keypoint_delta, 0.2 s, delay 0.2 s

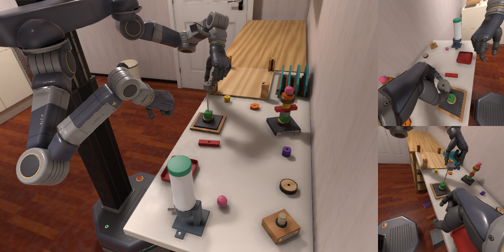R -139 457 718, -18 93 33, 87 0 49, 25, tips 15 19 124, 15 74 126, 6 44 74, -10 40 66, -21 39 59. L 43 419 845, -35 93 -13, -34 0 94, 19, tips 15 -23 124, 16 -69 125, 6 -45 63, -10 -42 56, -22 -42 51. Base. Camera 609, -5 59 81, 100 8 0

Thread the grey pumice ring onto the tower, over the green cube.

R500500500496500498504500503t500500501i500500500m500500500r500500500l500500500 L496508503505500485494500514t501484496i502515496m500500500r500500500l500500500 B500500500
